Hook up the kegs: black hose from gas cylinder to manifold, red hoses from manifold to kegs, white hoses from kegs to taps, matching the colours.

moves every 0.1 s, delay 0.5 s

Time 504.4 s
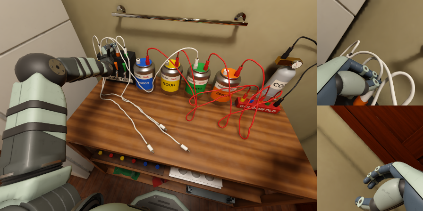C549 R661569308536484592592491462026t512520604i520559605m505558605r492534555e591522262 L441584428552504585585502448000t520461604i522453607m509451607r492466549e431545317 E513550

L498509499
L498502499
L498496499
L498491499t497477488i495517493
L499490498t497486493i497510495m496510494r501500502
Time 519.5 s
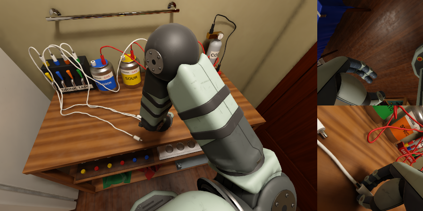C550 R508640339505600500529498596014t512524604i521550607m505552605r492534555e505527304 L395581196578563503544442569026t513480604i520441605m505441605r492466556e433504236 E473550

R501487498r500500498
R501480499t503519493r500500498
R501477499
R501479499i496489496r500500498
R501487499
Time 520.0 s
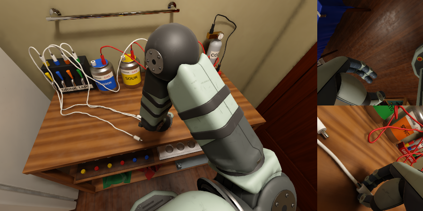C550 R508640339505600499529499596011t512527604i520549606m505550605r492534553e506527304 L395581196578563503544442569026t513480604i520441605m505441605r492466556e433504235 E473550

R501495500
Rr500501498
hold
hold
R501489500502501502500
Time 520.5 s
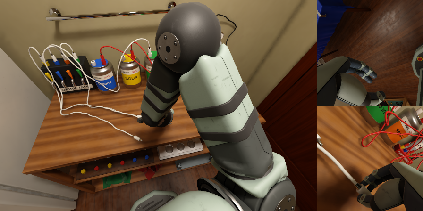C550 R508631338505600498529500596011t512526604i521548606m505550604r492534550e511519299 L395581196578563503544442569026t513480604i520441605m505441605r492466556e433504235 E473550

R502477500505503505500t503522491i498486494r500501499
R502465501507505507500m500491496
R502458501509506508500i497486494
R501452501510507509500t503523491
R501449501510507510500
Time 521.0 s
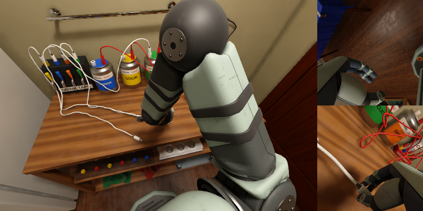C550 R508630338505600498528500596011t512526604i520549606m505550604r492535547e512518298 L395581196578563503544442569026t513480604i520441605m505441605r492466556e433504235 E473550

R501449502510507510500e535480470
R501450502510507510500e544486487
R501450504511507511500e554494508
R501451507512508512500e552501518
R501456510512508512500t505523491e537505517
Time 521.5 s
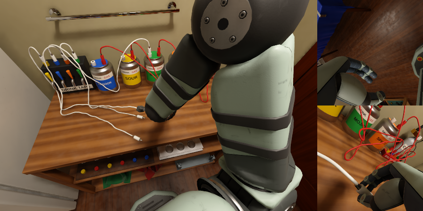C550 R507612339494599511537492592010t511526604i521547606m505550604r492536547e521507286 L395581196578563503544442569026t513480604i520441605m505441605r492466556e433504235 E473550

R499461513512508511500e520505511
R496471518512508511500e504503509
R495482524512508511500
R494492530512508512500
R494498535512508512500
